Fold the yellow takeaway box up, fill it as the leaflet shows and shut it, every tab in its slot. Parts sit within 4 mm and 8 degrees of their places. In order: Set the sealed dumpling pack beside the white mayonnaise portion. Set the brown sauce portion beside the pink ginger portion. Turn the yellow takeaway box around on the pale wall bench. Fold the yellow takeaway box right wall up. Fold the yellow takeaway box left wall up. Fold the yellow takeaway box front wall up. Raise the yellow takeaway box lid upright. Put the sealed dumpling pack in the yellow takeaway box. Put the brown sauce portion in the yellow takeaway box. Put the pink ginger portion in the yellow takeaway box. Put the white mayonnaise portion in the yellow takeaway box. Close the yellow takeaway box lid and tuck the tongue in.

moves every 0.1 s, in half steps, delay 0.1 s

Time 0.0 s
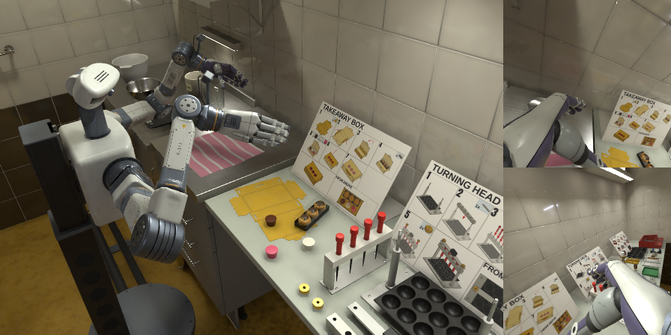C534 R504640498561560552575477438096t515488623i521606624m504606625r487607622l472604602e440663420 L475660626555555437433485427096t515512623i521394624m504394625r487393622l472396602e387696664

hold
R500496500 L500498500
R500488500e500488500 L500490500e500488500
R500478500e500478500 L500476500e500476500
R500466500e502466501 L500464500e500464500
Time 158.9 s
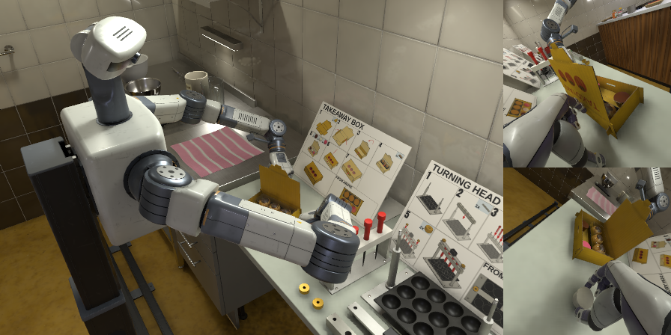C534 R531736490500600500460500592020t515522624i515572625m507543571r490540563l479539556e530653396 L507733552477594474462516591054t515500624i515405626m506457574r490460566l478461559e439660580

Rm500500497r500500497l500500498
Rm500500497r500501497l500500498
hold
Rm500500497l500501499
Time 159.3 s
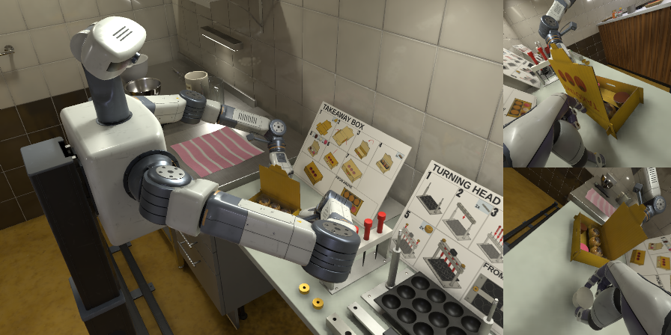C534 R531733490500600500460500592020t515522625i515572625m507544568r490540560l479540554e530652396 L507733552477594474462516591054t515500624i515405626m506457574r490460566l478461559e439660580

R496494503e504488504
R478466522m500501498r499501499l500501499
R457434545
R437420562
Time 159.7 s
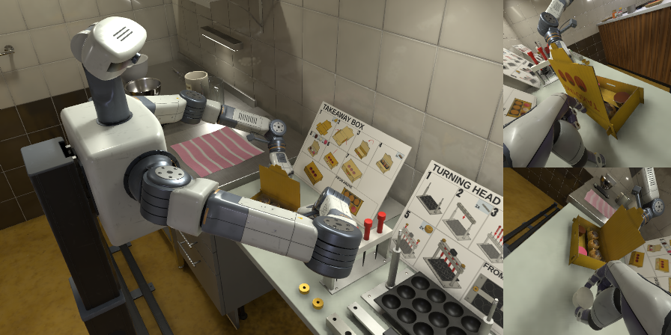C534 R529730493500600500460500592021t515522625i515572625m507544565r490541558l478541553e531650397 L507733552477594474462516591054t515500624i515405626m506457574r490460566l478461559e439660580

R429422570
R424432571
R421440577e516464571
R417458579
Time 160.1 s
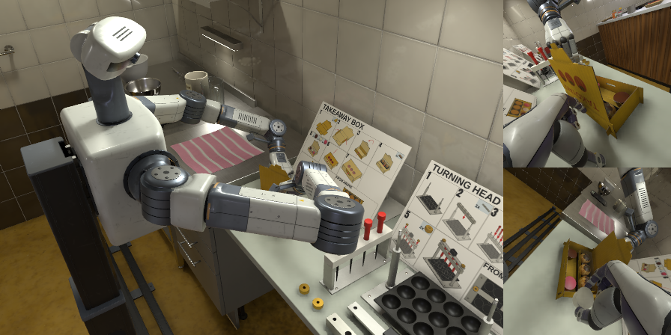C534 R515715506500600500460500592021t515522625i515572625m507544564r490541558l478541552e534644405 L507733552477594474462516591054t515500624i515405626m506457574r490460566l478461559e439660580

R417480579
R430528568
R448562550
R474558525
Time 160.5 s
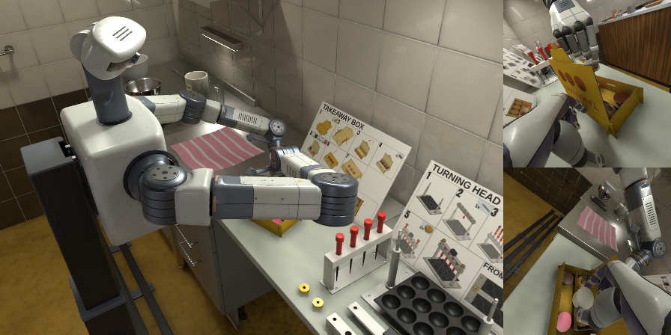C534 R499717521500600500460500592021t515522625i515572625m507544564r490541558l478541552e535644425 L507733553477594474462516591054t515500624i515405626m506457574r490460566l478461559e439660580

R492528507
hold
hold
hold
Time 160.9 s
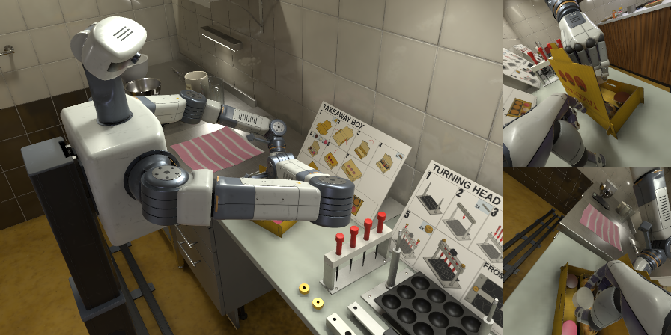C534 R498720522500600500460500592021t515522625i515572625m507544564r490541558l478541552e534647427 L507733552477594474462516591054t515500624i515405626m506457574r490460566l478461559e439660580

R499522502
R500542500e495518509
R500554500
R502548501
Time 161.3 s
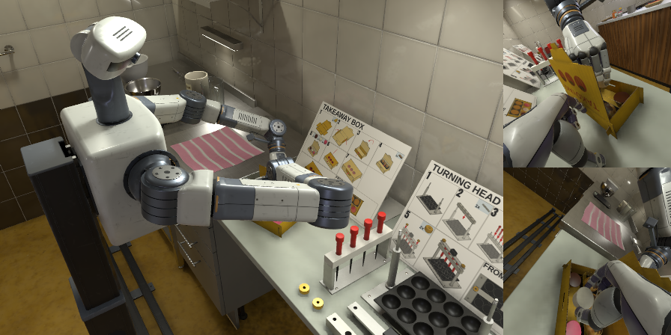C534 R498726522500600500460500592021t515522625i515572625m507544564r490541558l478541552e534649428 L507733552477594474462516591054t515500624i515405626m506457574r490460566l478461559e439660580

R500544500
R500540500t502508499r500501499
R500532500
R501522498
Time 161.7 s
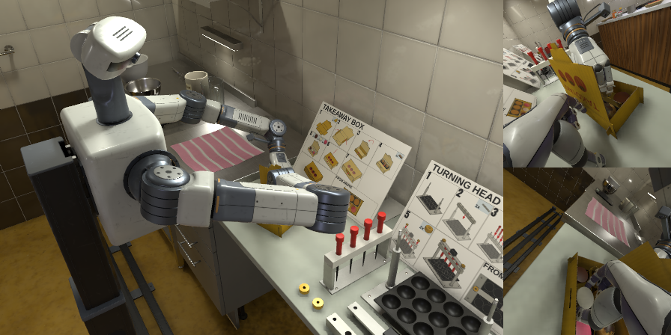C534 R498734522500600500460500592021t515522625i515572625m507544564r490542557l478541552e533653429 L507733552477594474462516591054t515500624i515405626m506457574r490460566l478461559e439660580

R500512500
hold
Rt500508498
hold
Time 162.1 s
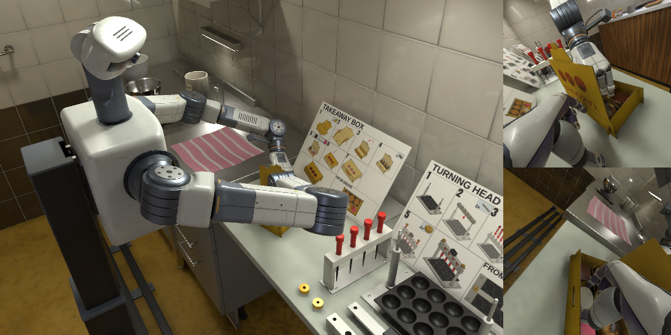C534 R498736522500600500460500592021t516522625i515572625m507544564r490542557l478541552e532655429 L507733552477594474462516591054t515500624i515405626m506457574r490460566l478461559e439660580

hold
Rt500504499i501496499
Rt500500501i500499500
Rt500498500i500502500
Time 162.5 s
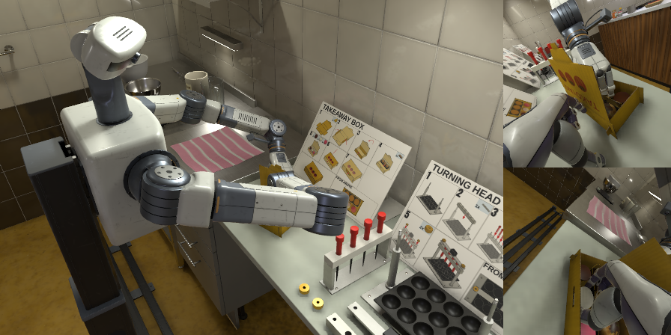C534 R498736522500600500460500592021t516522625i515572625m507544564r490542557l478541552e532655429 L507733552477594474462516591054t515500624i515405626m506457574r490460566l478461559e439660580

Rt501498500i500503500
Ri500502500
Rt500499500
R501494498t500499500i500499500
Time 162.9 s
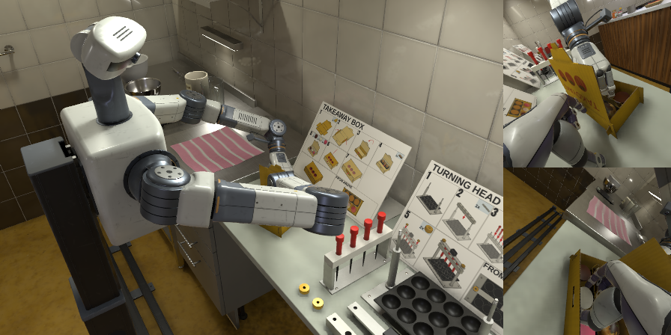C534 R498736522500600500460500592024t516520625i515575625m507544564r490542557l478541552e532655429 L507733552477594474462516591054t515500624i515405626m506457574r490460566l478461559e439660580

R501482498
R500466500t500499500
R500452500
R500440500m500499504r500500502l500500502e510460494
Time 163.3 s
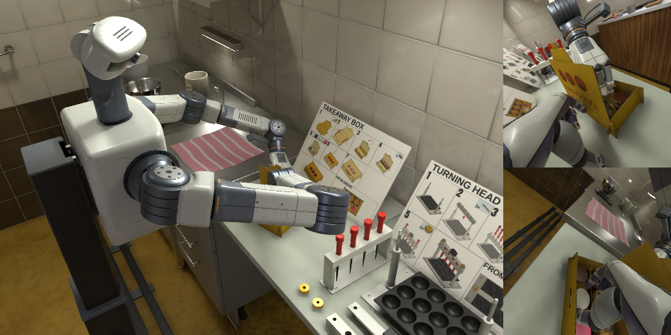C534 R498732522500600500460500592024t516520625i515574625m507544564r490542557l478541552e533654428 L507733552477594474462516591054t515500624i515405626m506457574r490460566l478461559e439660580

R500430500m500500506r501497504
R500442500t499500500m500500506r500498506l501498505
R500468500m500500506r500500504
Rr500501503l500500503
